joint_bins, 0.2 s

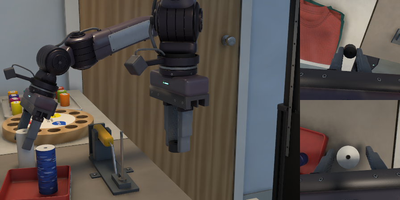R joints 23 3 -2 56 -4 -54 6, 649 -238 77, 42 -1 -91, -3 -100 0, 67. L joints 71 38 -93 83 -73 -14 133, 497 195 172, 0 0 -100, -1 -100 0, 26. Torso joints 944. Base. Camera 913 781 428, -51 -83 -24, -85 53 -1

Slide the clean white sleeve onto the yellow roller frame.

132 128 127 119 129 133 128 155 128 128 128 128 128 128 128 0 128 128 128 128
